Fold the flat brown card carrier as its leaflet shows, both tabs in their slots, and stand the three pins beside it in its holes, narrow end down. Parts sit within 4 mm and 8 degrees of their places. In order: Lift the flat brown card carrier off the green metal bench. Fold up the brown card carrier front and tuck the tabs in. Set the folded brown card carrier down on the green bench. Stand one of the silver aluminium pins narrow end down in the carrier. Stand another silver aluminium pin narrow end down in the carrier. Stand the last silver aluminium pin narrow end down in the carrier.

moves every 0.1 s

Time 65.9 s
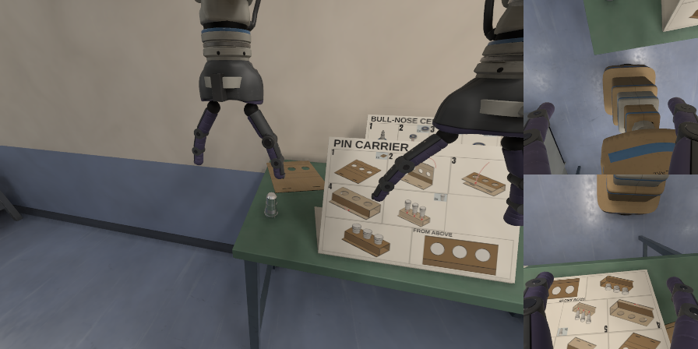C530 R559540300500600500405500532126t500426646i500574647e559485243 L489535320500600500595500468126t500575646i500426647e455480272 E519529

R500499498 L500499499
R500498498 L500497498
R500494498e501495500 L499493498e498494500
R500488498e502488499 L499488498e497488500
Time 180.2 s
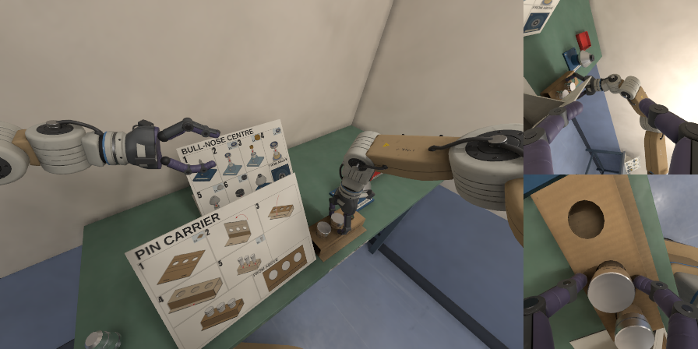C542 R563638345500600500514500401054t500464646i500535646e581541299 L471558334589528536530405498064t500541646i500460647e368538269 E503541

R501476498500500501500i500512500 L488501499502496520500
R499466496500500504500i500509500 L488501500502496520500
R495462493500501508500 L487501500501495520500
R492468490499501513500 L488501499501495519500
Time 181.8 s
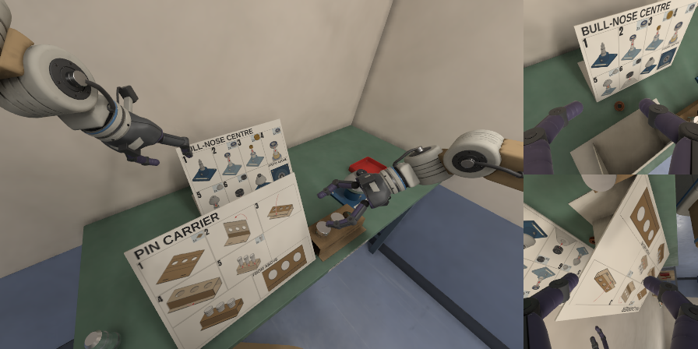C542 R542600329419559500503504400074t500455646i500546646e622543278 L446565336508583556598483512064t500541646i500460647e391500277 E503541

R485482487499502521500 L487503500501496518500e536474501
R485482487499502521500 L490502500501497514500e529482501
R485481487500502521500 L494500499501498508500e520489501
R484482487500502521500 L496499499501498504500
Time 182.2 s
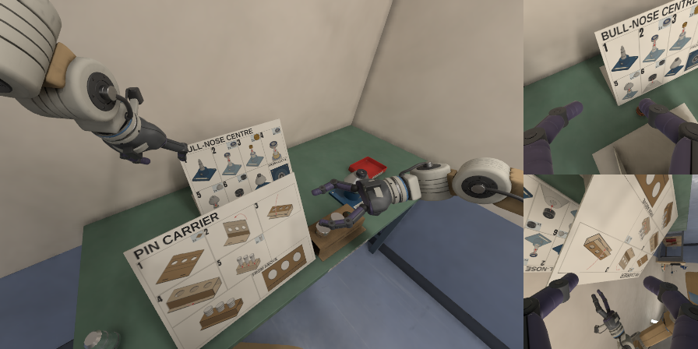C542 R535592324406533502499503400074t500455646i500546646e627551271 L442566336491582557599499516064t500541646i500460647e402491277 E503541

R483482487499502521500
R484483487499501520500
R484483488499501519500
R488487491500502515500
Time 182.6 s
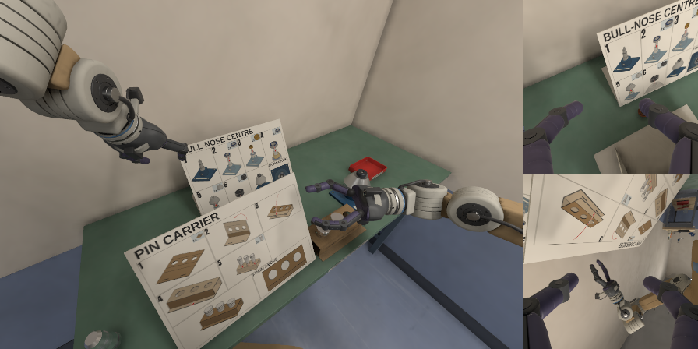C542 R529584319400507503497501400074t500455646i500546646e628560267 L442565336490582557599500517064t500541646i500460647e403490277 E503541

R491491493500501511500
hold
hold
R499499499500500501500
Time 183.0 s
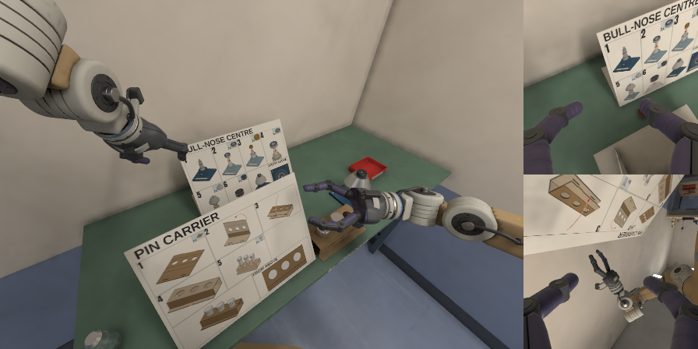C542 R528583318400500504496500400074t500455646i500546646e628564266 L442566336490582557599500517064t500541646i500460647e403491277 E503541

hold
hold
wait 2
R498499499 L498500498
hold
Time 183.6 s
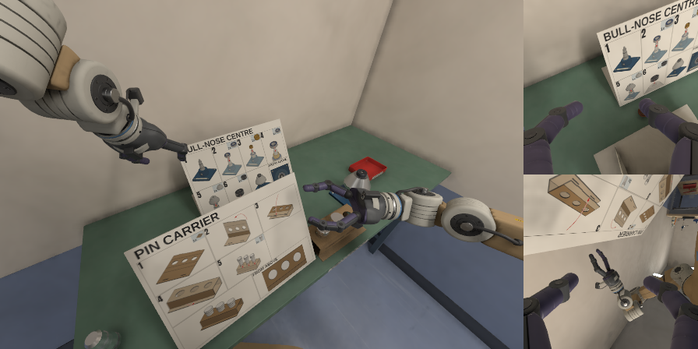C542 R527583318400500504496500400074t500455646i500546646e628564266 L442566336490582557599500517064t500541646i500460647e403491277 E503541

R498499499
hold
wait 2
B499498504
B494494515
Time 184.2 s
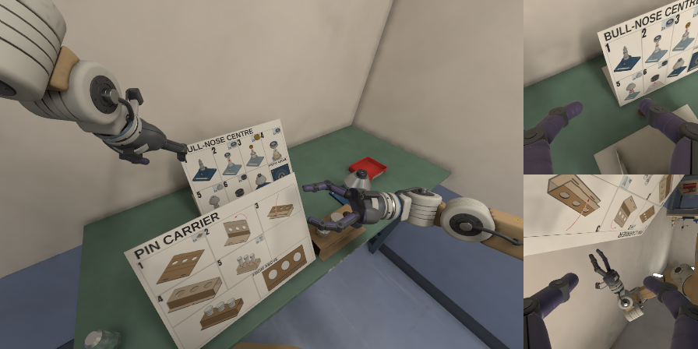C542 R527583318400500504496500400074t500455646i500546646e628564266 L442566336490582557599500517064t500541646i500460647e403491277 E503541

B487487531
B481480547
B476474560
B473471568
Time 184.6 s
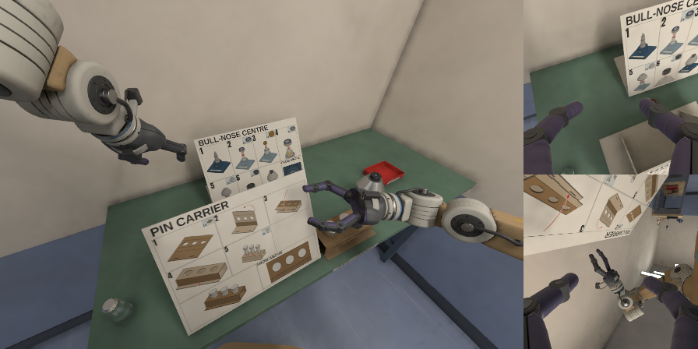C542 R527583318400500504496500400074t500455646i500546646e629564266 L442566336491582557599500517064t500541646i500460647e404490272 E503541

B471469572
B472469571
B475473563
B478477554
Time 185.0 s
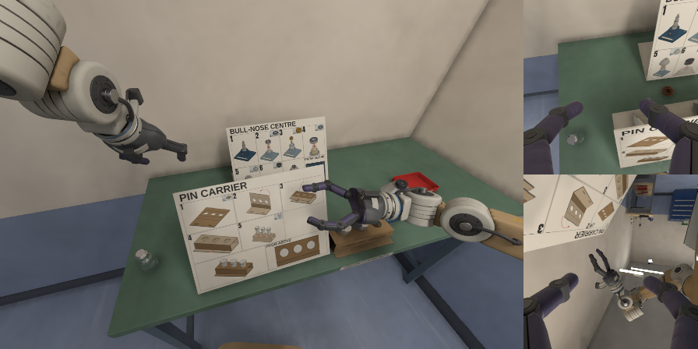C542 R527583319400500503497500400074t500455646i500546646e627564267 L442566336490582557599500517064t500541646i500460647e403491277 E503541

B484483540
B491490522
hold
hold
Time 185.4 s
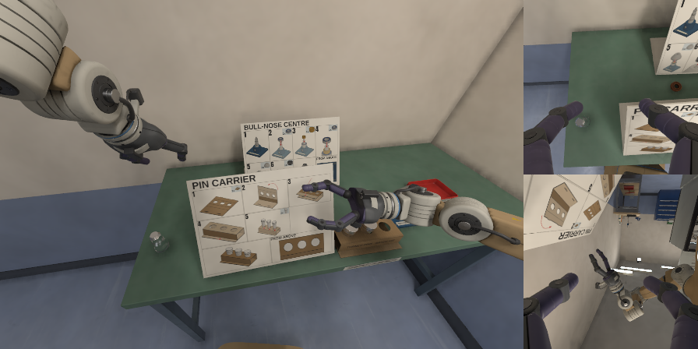C542 R527583319400500504496500400074t500455646i500546646e627564267 L442566337490582557599500517064t500541646i500460647e402491278 E503541

hold
L499498497
hold
hold
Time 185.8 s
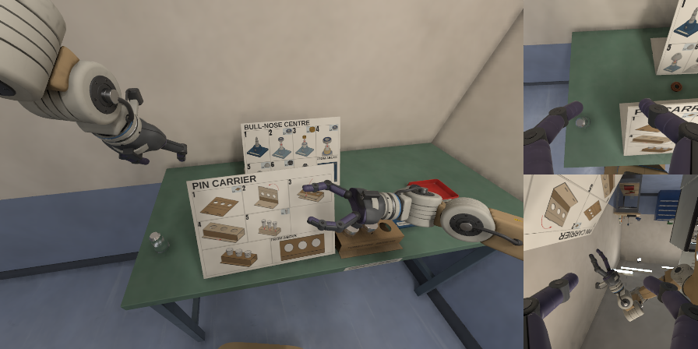C542 R527583318400500504496500400074t500455646i500546646e628564266 L442566336490582557599500517064t500541646i500460647e403491277 E503541

hold
hold
hold
hold
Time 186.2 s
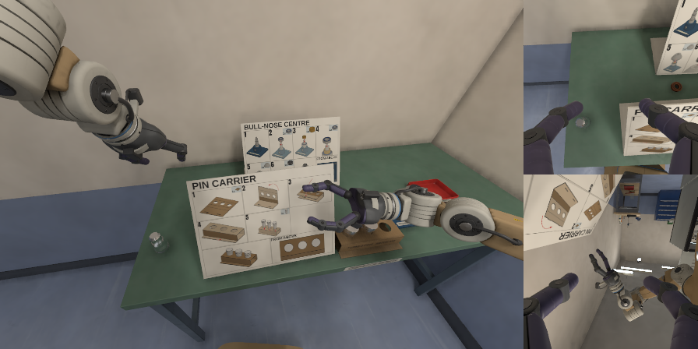C542 R527583318400500504496500400074t500455646i500546646e628564266 L442566336490582557599500517064t500541646i500460647e403491277 E503541

L495503497
L490509495
L481520491
L474527489
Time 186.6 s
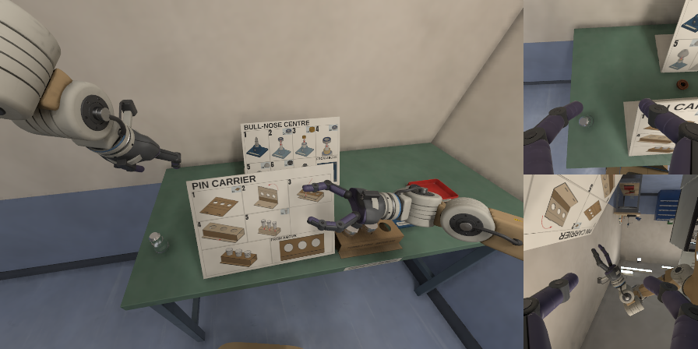C542 R527583318400500504496500400074t500455646i500546646e627564266 L438570335490582557599500517064t500541646i500460647e399493277 E503541

L469533487
L468535486
L470538487
L473540489e479528503
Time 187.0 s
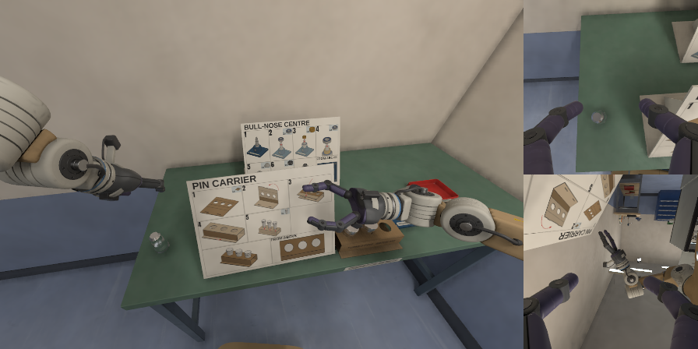C542 R527583318400500504496500400074t500455646i500546646e628564266 L424588329491582557599500517064t500541646i500460647e388504277 E503541

L478542491
L483544493
L486545495e485542508
L488542496e484546505
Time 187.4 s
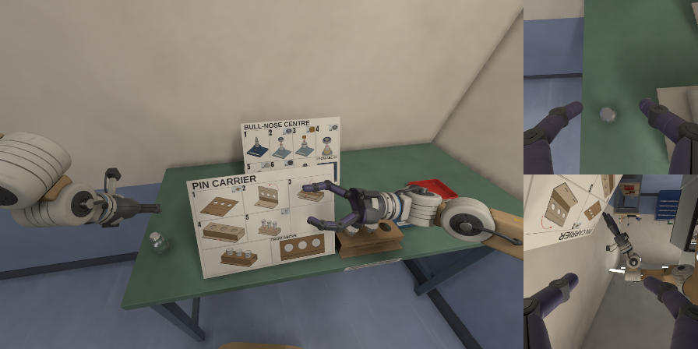C542 R527583318400500504496500400074t500455646i500546646e628564266 L417606327490582557599500517064t500541646i500460647e381517280 E503541

L491531497e486540501
L495519498
L498508498
hold
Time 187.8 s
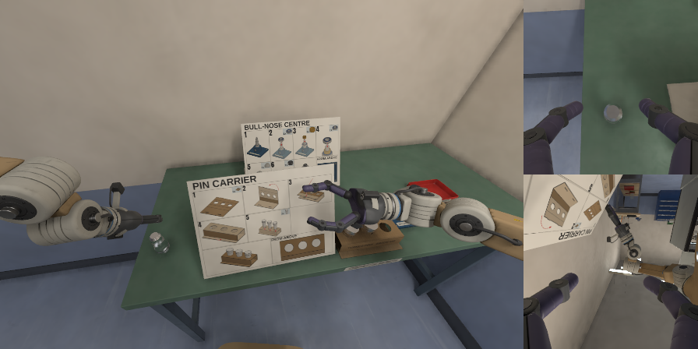C542 R527583318400500504496500400074t500455646i500546646e628564266 L415614327490582557599500517064t500541646i500460647e377529280 E503541

hold
hold
hold
L500499499500499500500
L501502499t500497500i500504500
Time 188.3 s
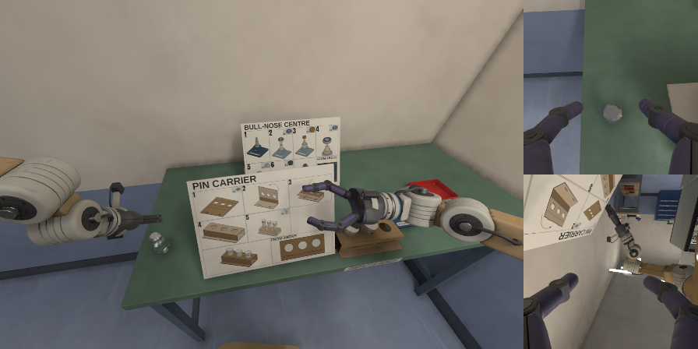C542 R527583318400500504496500400074t500455646i500546646e628564266 L415614327490582557598500517064t500541646i500460647e377529280 E503541

L501509499t500488498i500517497
L501519499t500496500i500506500e498522501
L501531498t500486498i500520496
L501536498t500504501i500494501
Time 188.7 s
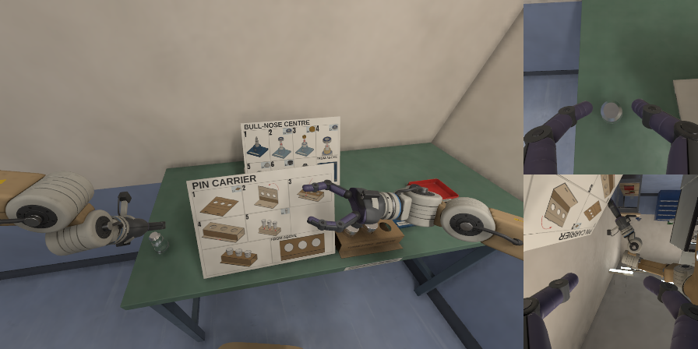C542 R527583318400500504496500400074t500455646i500546646e628564266 L416622327490582556598500518044t500532645i500472646e377536281 E503541

L501534498
L501533498500500499500
L501529498
L500523498
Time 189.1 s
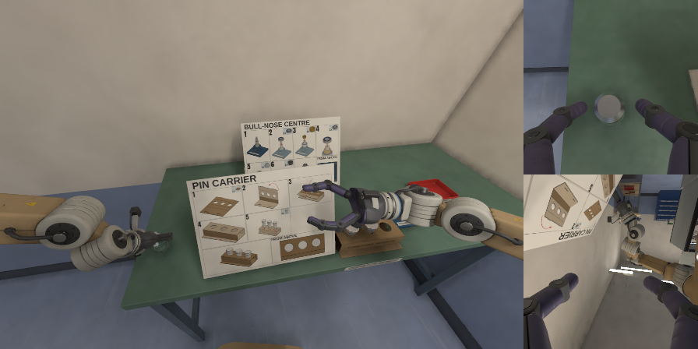C542 R527583318400500504496500400074t500455646i500546646e628564266 L416638327490582556598500518055t500537646i500465646e377546281 E503541

L500516498e496515494
L500507499e496512493
L500502499e498505497
hold
